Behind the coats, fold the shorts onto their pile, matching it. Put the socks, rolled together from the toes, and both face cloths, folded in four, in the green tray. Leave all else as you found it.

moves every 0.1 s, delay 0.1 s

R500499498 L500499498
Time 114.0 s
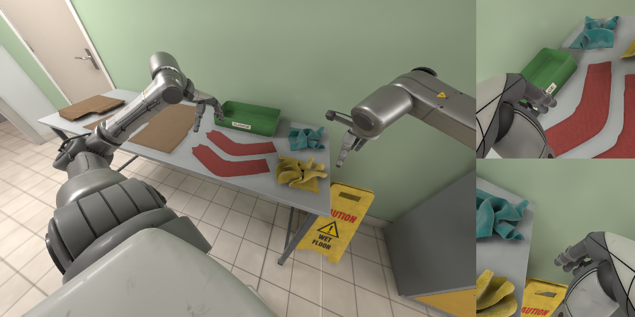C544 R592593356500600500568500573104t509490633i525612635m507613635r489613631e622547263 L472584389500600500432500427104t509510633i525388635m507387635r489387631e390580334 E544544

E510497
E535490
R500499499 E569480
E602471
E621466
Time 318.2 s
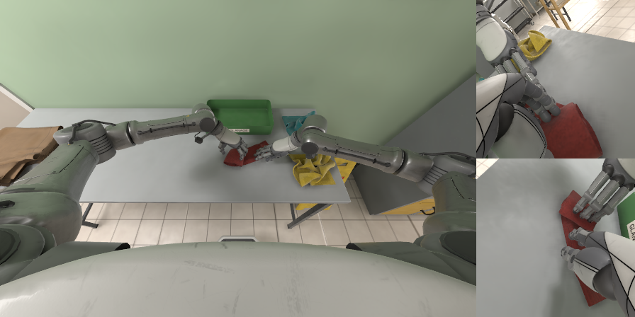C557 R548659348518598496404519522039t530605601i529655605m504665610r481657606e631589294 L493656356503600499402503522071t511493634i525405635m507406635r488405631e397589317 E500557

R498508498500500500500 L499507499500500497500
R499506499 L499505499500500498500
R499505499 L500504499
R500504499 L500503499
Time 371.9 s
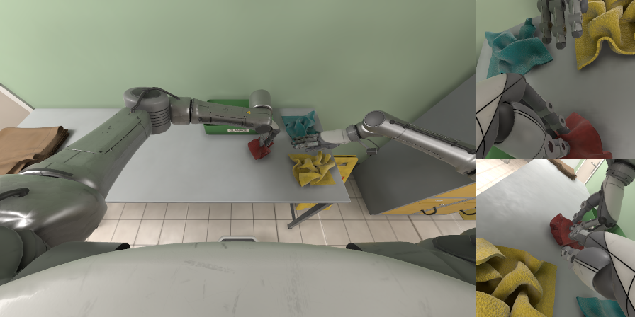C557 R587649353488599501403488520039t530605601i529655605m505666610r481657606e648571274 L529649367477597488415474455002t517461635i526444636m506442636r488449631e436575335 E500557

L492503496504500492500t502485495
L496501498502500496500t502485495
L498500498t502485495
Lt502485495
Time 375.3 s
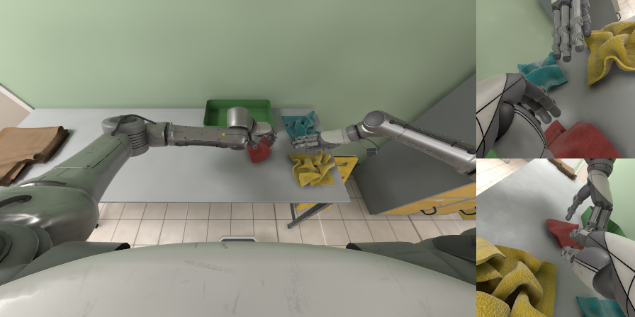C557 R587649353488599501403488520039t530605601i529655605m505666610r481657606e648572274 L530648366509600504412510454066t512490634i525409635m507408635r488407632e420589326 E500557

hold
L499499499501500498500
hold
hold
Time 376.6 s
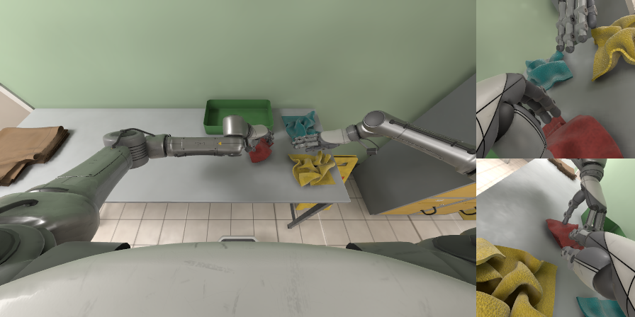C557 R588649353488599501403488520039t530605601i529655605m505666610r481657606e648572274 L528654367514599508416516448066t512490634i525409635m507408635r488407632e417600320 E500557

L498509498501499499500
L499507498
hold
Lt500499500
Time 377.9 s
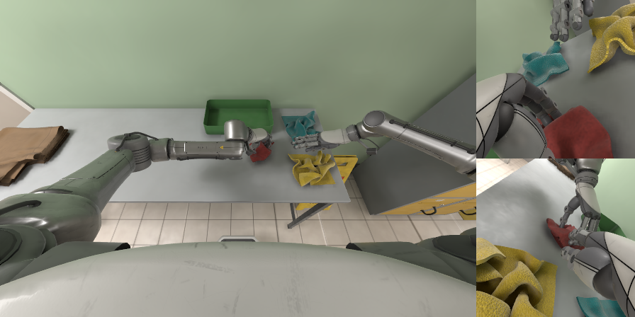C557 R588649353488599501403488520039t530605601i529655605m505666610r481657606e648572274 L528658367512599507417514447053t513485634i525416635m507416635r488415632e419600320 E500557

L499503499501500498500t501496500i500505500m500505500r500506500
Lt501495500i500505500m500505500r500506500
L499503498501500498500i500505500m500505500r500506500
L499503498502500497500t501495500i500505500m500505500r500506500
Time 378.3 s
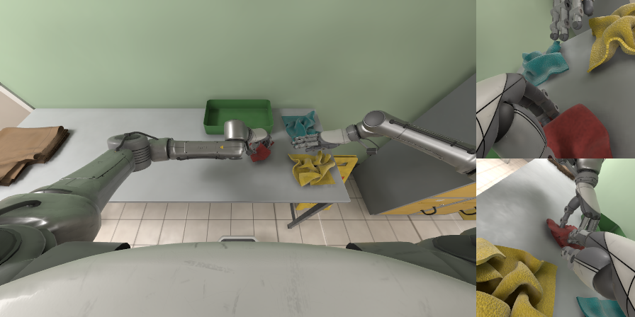C557 R588649353488599501403488520039t530605601i529655605m505666610r481657606e648572274 L528658367512599507417514447042t513482634i525423635m507423635r488423632e418601320 E500557

Lt501495500i500505500m500505500r500506500
L499503499501500497500t501495500i500505500m500505500r500506500
L499503499502500496500t501495500i500506500m500505500r500506500
L499503499502500496500t501495500i500506500m500505500r500506499
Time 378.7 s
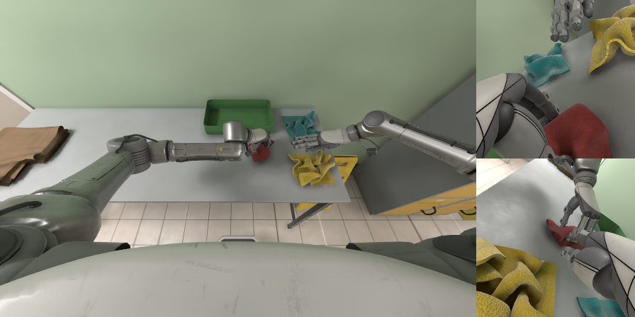C557 R588649353488599501403488520039t530605601i529655605m505666610r481657606e648572274 L528658367515598509417518447032t514477634i525429636m507429635r488431632e417603318 E500557

L499503499502500496500i500506500m500505500r500506499
L499504499t501496501i500506500m500505500r500506500
L499504499501500498500t501496501i500507500m500505500r500505500
Lt501495500i500507499m500506499r500505500
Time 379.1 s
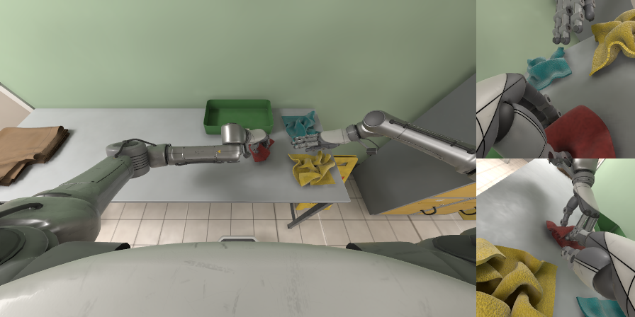C557 R588649353488599501403488520039t530605601i529655605m505666610r481657606e648572274 L528658367518598511418522448022t515474634i525436636m507435636r488438632e416605316 E500557

L499504499t501493500i500508499m500506500r500506500
Lt501492500i500507500m500506500r500506500
Lt500498500i499507500m500506500r500506499
Li499508498m500507499r500505499
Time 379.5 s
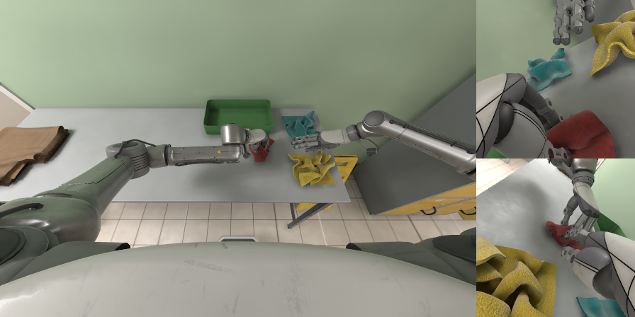C557 R588649353488599501403488520039t530605601i529655605m505666610r481657606e648572275 L528658367519597512418522448014t515471635i526442637m507440636r488444632e416605316 E500557

Lm500508499
Lt501491499m500503499
Lt502485497i498506498m499503497
Lt502479496i497509497m499505497
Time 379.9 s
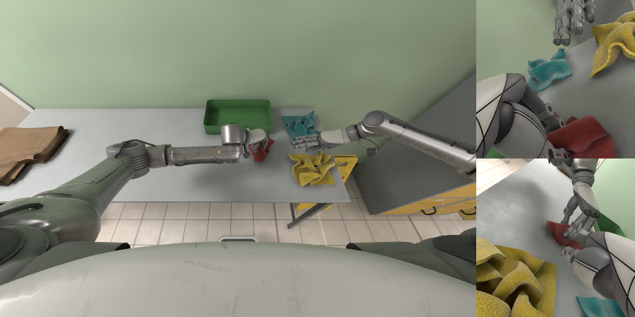C557 R588649353488599501403488520039t530605601i529655605m505666610r481657606e648572274 L528658367519597512418522448011t515472635i526446636m507444636r488447632e416605316 E500557

Lt502479495m499506497
Lt502480495
Lt502481495i497510496
Lt502481495
Lt502481495
Lt502481495
Lt502481495
Lt502481495
Lt502481495
Lt502481495
Lt502481495
Lt502481495
Lt502481495
Lt502481495
Lt502481495
Lt502481495
Lt502481495
Lt502481495
Lt502481495
Lt502481495
Lt502481495
Lt502481495
Lt502481495
Lt502481495
Lt502481495
Lt502481495
Lt502481495
Lt502481495
Lt502481495
Lt502481495
Lt502481495
Lt502481495
Lt502481495
Lt502481495
Lt502481495
Lt502481495
Lt502481495
Lt502481495
Lt502481495
Lt502481495
Lt502481495
Lt502481495
Lt502481495
Lt502481495
Lt502481495
Lt502481495
Lt502481495
Lt502481495
Lt502481495
Lt502481495
Lt502481495
Lt502481495
Lt502481495
Lt502481495
Lt502481495
Lt502481495
Lt502481495
Lt502481495
Lt502481495
L498504499500501500500t502481495
L497504499500503500500t502481495
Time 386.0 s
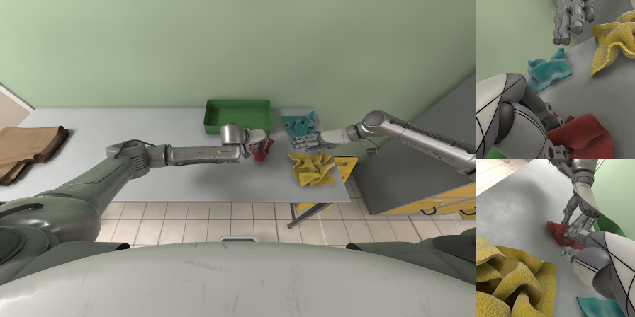C557 R588649353488599501403488520039t530605601i529655605m505666610r481657606e648572274 L528658367519597512417522448009t515470635i525445636m506444636r488447632e416605316 E500557

L496504498500507500500t502481495
L494504498500510500500t502481495i498511496
L492504497500512500500t502482495
L491504497500513500500t502482495
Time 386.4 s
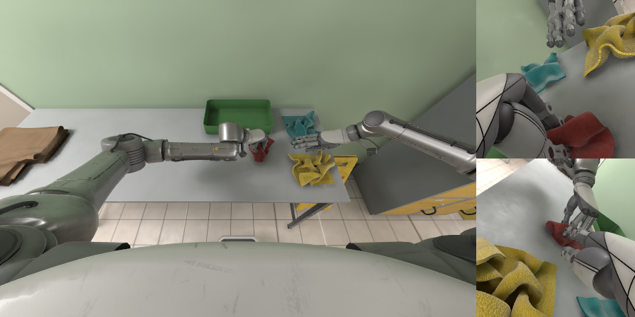C557 R588649353488599501403488520039t530605601i529655605m505666610r481657606e648572274 L527658366520597510412522457008t515469635i525445636m506443636r488447632e414600319 E500557

L492504497499513500500t502482495
L492504498499513500500t502482495
L492504498499513500500t502482495
L491504497500513500500t502482495
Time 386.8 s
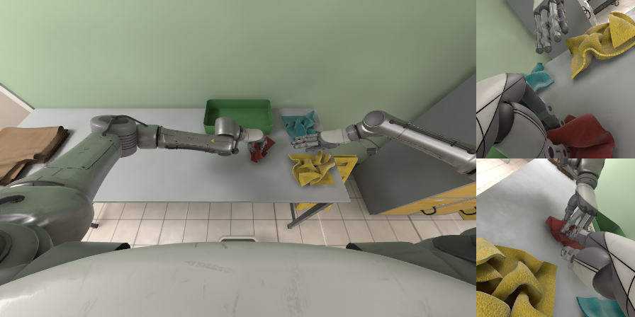C557 R588649353488599501403488520039t530605601i529655605m505666610r481657606e648572274 L525658365522597505406523476008t515468635i526445636m506443636r488447632e413584327 E500557

L491504496500513501500t502482495
L491504496499513501500t502482495
L492504497499513501500t502482495e551428526
L490504499500512501500t502482495e557436519
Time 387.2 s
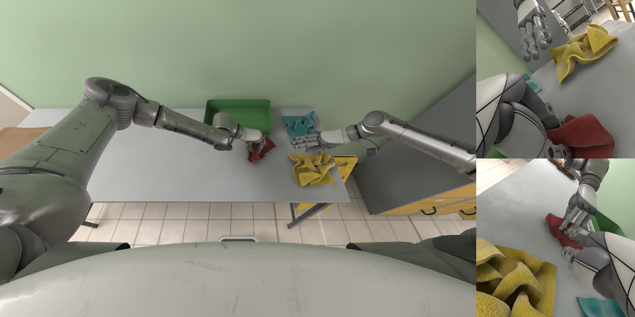C557 R588649353489599501403489520039t530605601i529655605m505666610r481657606e648572274 L523658364523597502403523494008t515468635i526445636m506443636r488447632e424561337 E500557

L490504498500511501500t502482495e550457511
L491504498499509501500t502482495e537477505
L493504498499506501500t502482495
Lt502482495
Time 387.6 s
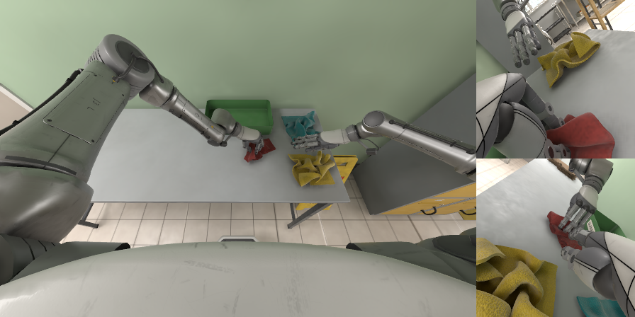C557 R587649353488599501403488520039t530605601i529655605m505666610r481657606e648572274 L520658364522597499403522506008t515468635i526445636m506443636r488447632e435549339 E500557

Lt502482495
Lt502482495
Lt502482495
Lt502482495
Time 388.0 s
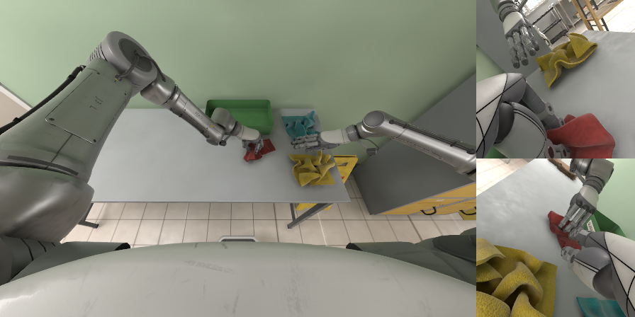C557 R587649353488599501403488520039t530605601i529655605m505666610r481657606e648572274 L520658364522598499403522507008t515468635i526445636m506443636r488447632e437548340 E500557

Lt502482495
Lt502482495
Lt502482495
Lt502482495
Lt502482495
Lt502482495
Lt502482495
Lt502482495
Lt502482495
Lt502482495
Lt502482495
Lt502482495
Lt502482495
Lt502482495
Lt502482495
Lt502482495
Lt502482495
Lt502482495
Lt502482495
L497503498t501486496i498507497m500503498r500498500
L497503498500501501500t500498499i500489502m501490500r500488501
L498502498500501502500t498510500i501476501m500482500r500478501
L498500498500500503500t498514499i501475500m500480499r501476500
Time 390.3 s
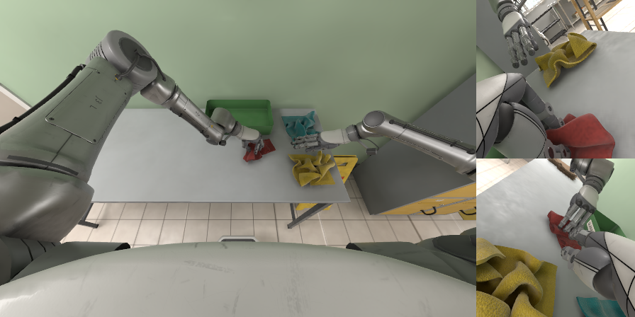C557 R587649353488599501403488520039t530605601i529655605m505666610r481657606e648572274 L520658364521598498402521508018t515469634i526435638m507433636r488435633e438547339 E500557

L498498498500500504500t497516499i498479497m499484498r501485499
L498497499500500504500t498514499i498487496m500490499r500490499
L498496498501500505500t498510500i499496499
L499494498501501506500t499507500i500501500
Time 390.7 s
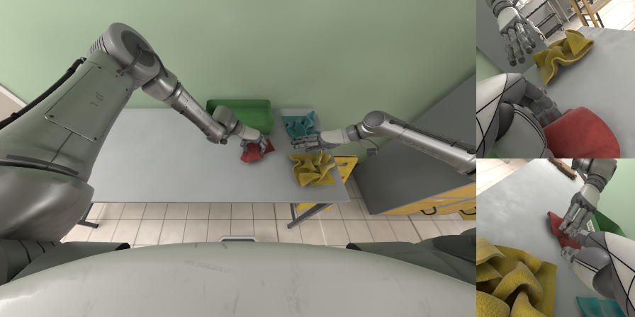C557 R587649353488599501403488520039t530605601i529655605m505666610r481657606e648572274 L519658363515599499401515508054t513485633i524414634m506416635r489417632e440543339 E500557

L499490498501500507500t499503500
L499485499500499508500t501493500i500500501r500503500
L497480498500498511500t501486500i500502500m500502500r500504500
L496474497501498514500t500498500i500501500m500500501r500499500
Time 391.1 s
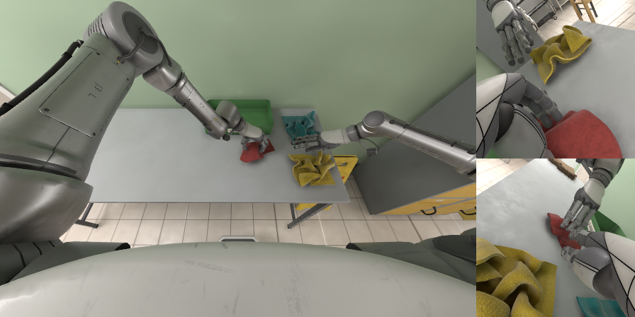C557 R588649353488599501403488520039t530605601i529655605m505666610r481657606e648572274 L518652363502600499400502507048t513481633i525416636m507416635r488418632e448533338 E500557

L491473496501495514500t500500501i500502500r500499500
L484475495501490511500t499503500i500499500m500499500r500497500
L476481493500485507500
L470485491500483503500
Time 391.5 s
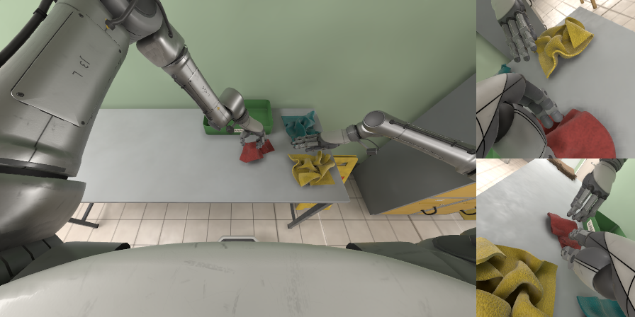C557 R587649353488599501403488520039t530605601i529655605m505666610r481657606e647572274 L513643362487599500401487497049t513482634i525417635m507416635r488416632e451520336 E500557

L464488489500483501500
L461489489500483500500
L460490488501483499500
L459491487501483498500
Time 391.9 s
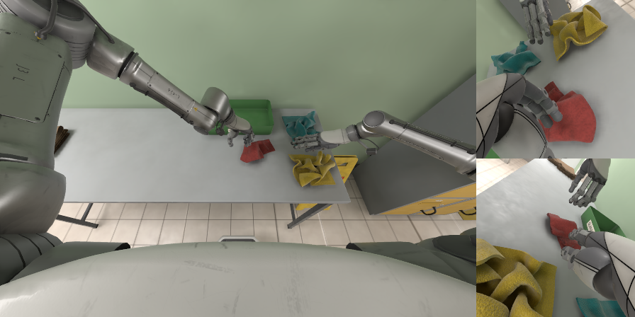C557 R588649353489599501403488520039t530605601i529655605m505666610r481657606e649572274 L500638358487599496405486472050t513482634i525416635m507416635r488416632e420528335 E500557

L456493487500483498500
L455494486500484498500
L454494486500484498500
L454495486500485498500
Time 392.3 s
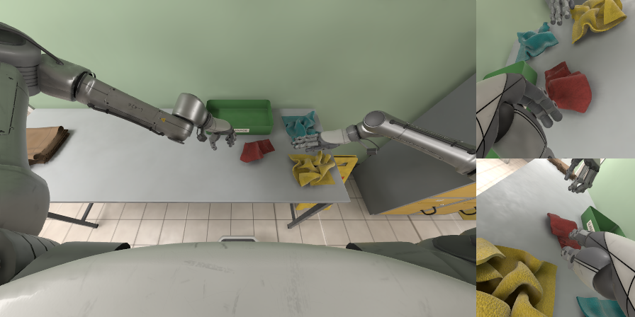C557 R588649353488599501403488520039t530605601i529655605m505666610r481657606e648572274 L479635352491599495416490447050t513482634i525416635m507416635r488416632e388538322 E500557

L453496486500486499500e459503468
L454496486500487500500e462499467
L460497488500489500500e469499470
L469498491500492500500e478497477
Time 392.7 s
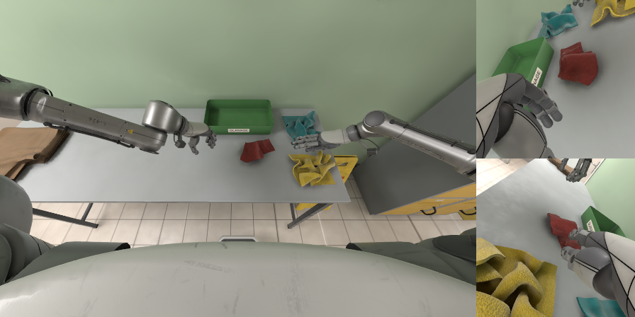C557 R588649353488599501403488520039t530605601i529655605m505666610r481657606e649572274 L461633347494600494427491432050t513482634i525416635m507416635r488416632e372539308 E500557

L481499494500495500500
L492499497
hold
hold
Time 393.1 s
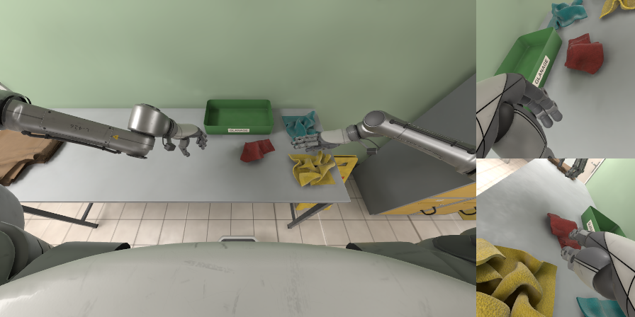C557 R588649353489599501403488520039t530605601i529655605m505666610r481657606e648572274 L457633346494600494430491429050t513482634i525416635m507416635r488416632e368538304 E500557

hold
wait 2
Rt497488512i500494507m500497503r500499500
Rt490456530i499484516m501486512r502492507
Rt484420534i497468524m501471519r504483515
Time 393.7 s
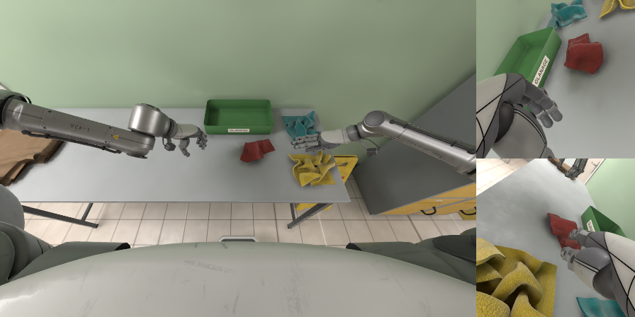C557 R588649353489599501403488520044t529597609i528651609m505663613r481655607e649572274 L457633346494600494430491429050t513482634i525416635m507416635r488416632e369538304 E500557

Rt484410520i497469521m502459519r506469520
Rt488430502i498480511m501466511r505470516
Ri499488506m500479505r503482508
Rt498483496m500491501r501489504
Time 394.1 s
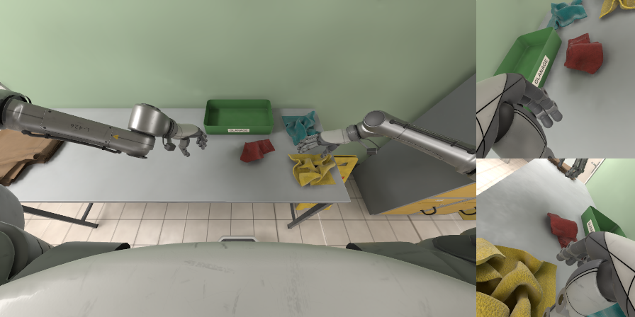C557 R588649353489599501403488520102t510500635i525618633m506618634r488621629e648572274 L457633346494600494430491429050t513482634i525416635m507416635r488416632e369538304 E500557

hold
hold
Rt500499500
hold
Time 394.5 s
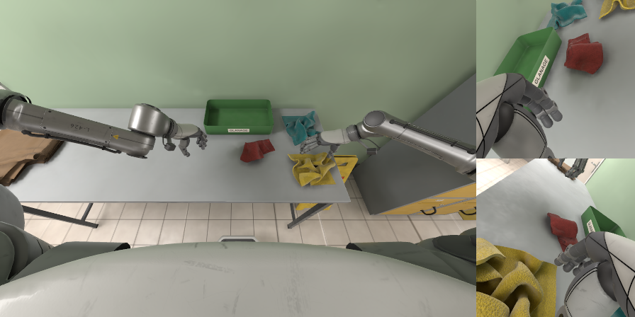C557 R588649353488599501403488520104t509490633i525612635m506612635r488614632e648572274 L457633346494600494430491429050t513482634i525416635m507416635r488416632e369538304 E500557

R498498499t501506501i500496501m500497500r500497500
R494495500501499500500t501509501i500492501m500494500r500494500
R490491502501498499500t502510500i500490500m500491500r500491500
R483487504500497498500t502510500i500490500m500490500r500490500e496496513
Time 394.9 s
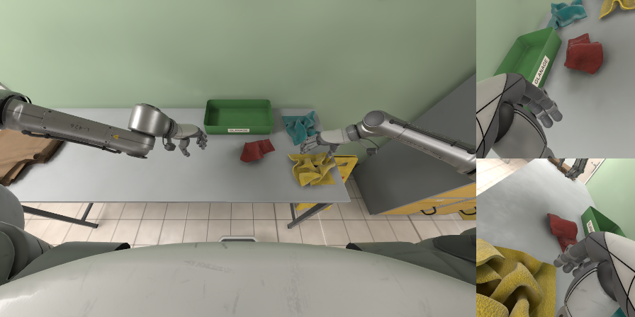C557 R586648354489599502403488519093t510497634i525605636m506608635r489609632e648571275 L457633346494600494430491429050t513482634i525416635m507416635r488416632e368538304 E500557

R477484505500497498500t502510500i500490500m500490500r500490500e494495518
R470480507500496497500t501505500i500495500m500490500r500490500
R464480508500495497500t501505500i500496500m500495500r500496500
R460484508500494497500t500501500i500501500m500500501r500496500
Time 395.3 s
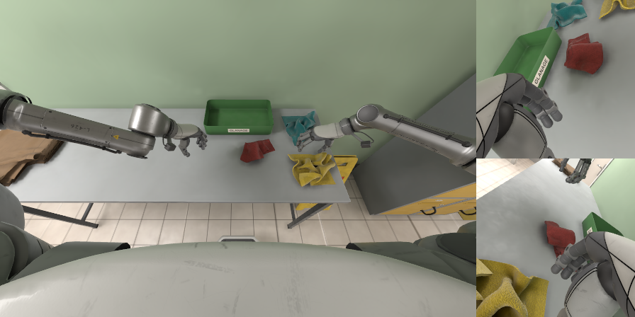C557 R577641356492600501401492514072t511507634i525595636m506595635r489596632e645570283 L457633346494600494430491429050t513482634i525416635m507416635r488416632e369538304 E500557

R458490508500494497500t500506500i500497500m500500501r500497500
R457495508500494498500t500501500i500499500m500498500r500499500
R457498507500494498500t500501500m500499499r500499500
R457500506500494498500t500506500i500497500m500497499
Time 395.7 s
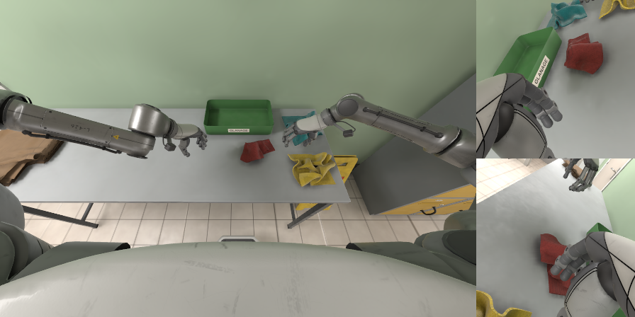C557 R562638359496600501400496507067t512511634i525593636m506594636r489593632e640573291 L457633346494600494430491429050t513482634i525416635m507416635r488416632e369538304 E500557

R457501506501495499500t500499500i500498500m500498500
R457502506501495499500t500498500i500499500
R457504505501495499500e472510528
R457505505500495500500
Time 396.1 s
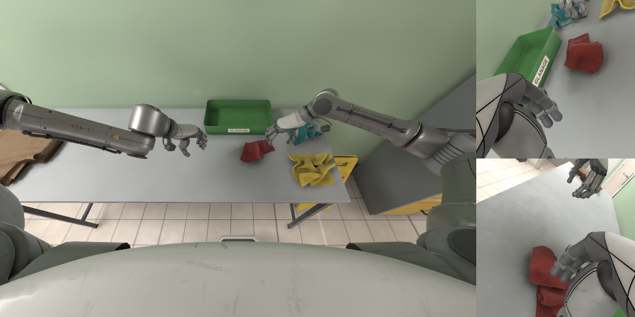C557 R542639363499600501400499498065t512511634i525591636m506592635r489593632e627579305 L457633346494600494430491429050t513482634i525416635m507416635r488416632e369538304 E500557

R459506504500495500500
R465506503500495500500
R471507501501496499500
R479505501
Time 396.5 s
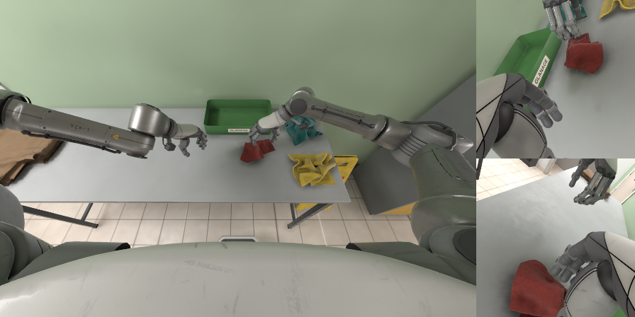C557 R526642364499600500400499490065t512510634i525591636m506591635r489593632e616583313 L457633346494600494430491429050t513482634i525416635m507416635r488416632e369538304 E500557

R485503500501498500500
R493501500
R498500499
hold
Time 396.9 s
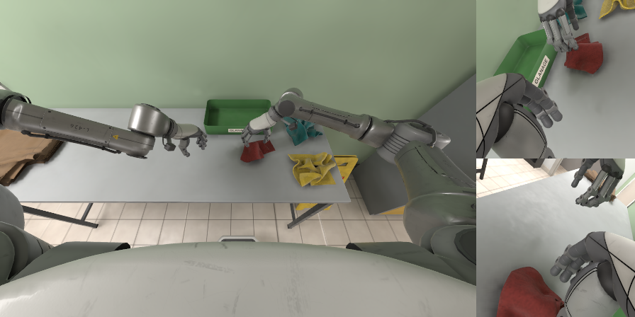C557 R521643365500600501401500488065t512510634i525591636m506591635r489593632e613584315 L457633346494600494430491429050t513482634i525416635m507416635r488416632e369538304 E500557

hold
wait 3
R501499500
hold
R501499499
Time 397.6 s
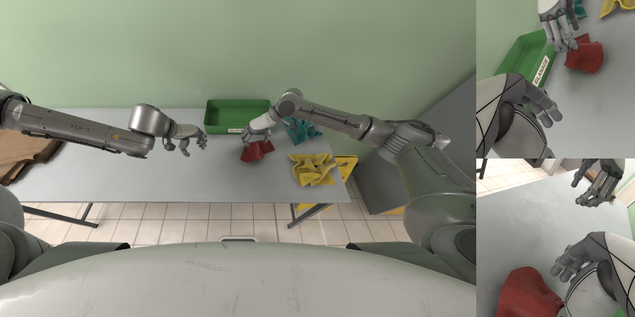C557 R521643365500600501401500488065t512510634i525591636m506591635r489593632e613584315 L457633346494600494430491429050t513482634i525416635m507416635r488416632e369538304 E500557

hold
Rm500501500
R500501499t500497500i500503500m500503500r500502500
R500504499
R500509499500501500500
R499512499
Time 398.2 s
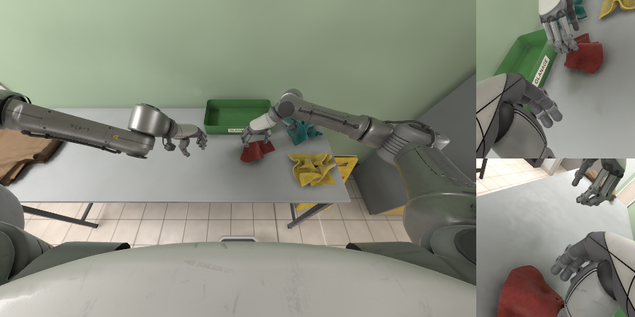C557 R521645365500600501401500489070t512508634i525594636m506594635r489594632e613585315 L457633346494600494430491429050t513482634i525416635m507416635r488416632e369538304 E500557

R499514498499501500500
R499514498499501500500
R500514499500501500500
R500514499500501500500
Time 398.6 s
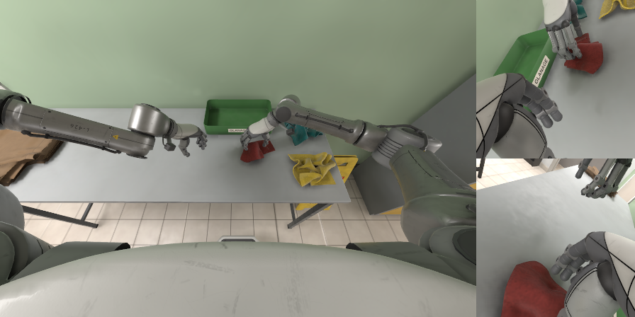C557 R521651365500600500400500490070t512508634i525594636m506594635r489594632e611588314 L457633346494600494430491429050t513482634i525416635m507416635r488416632e369538304 E500557

R500514499500501500500
R500514498500501500500
R500512498501501500500
R501509498501501500500
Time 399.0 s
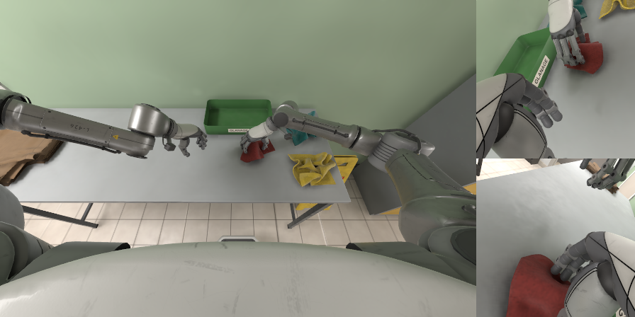C557 R520657364500600499400500492070t512508634i525594636m506594635r489594632e610592313 L457633346494600494430491429050t513482634i525416635m507416635r488416632e369538304 E500557

R501506499
hold
hold
hold
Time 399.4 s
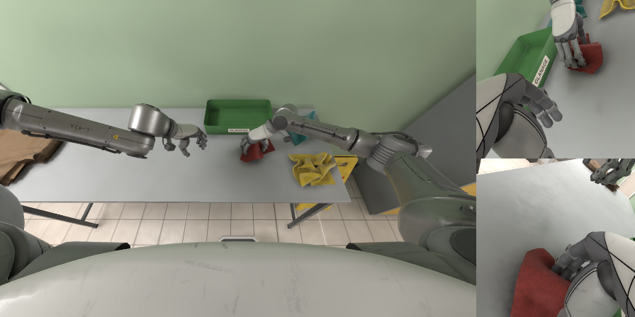C557 R521659365500600500400500492071t512508634i525594636m506594635r489594632e610592313 L457633346494600494430491429050t513482634i525416635m507416635r488416632e369538304 E500557

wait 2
Rt500501500
R502499499t501504500i500497500m500496500r500496500
R503500499t501508500i500493500m500493500r500493500
R503500499t502510500i500490500m500490500r500490500
R503500499t502511500i500489500m500489500r500490500
R503499500t499500500i500499500m500499500r500495500
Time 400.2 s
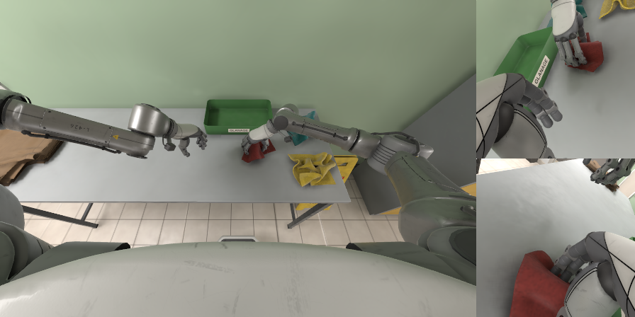C557 R521659365500600500400500492053t513517634i525586636m506586635r489586632e611592312 L457633346494600494430491429050t513482634i525416635m507416635r488416632e369538304 E500557

R504500500t500505500i500497500m500499500r500496500
R504500499t501510498i500494499m500497499r500496500
R503500499t501514498i499492499m500495499
R503499499t500511498i499493499m500495499r500496500
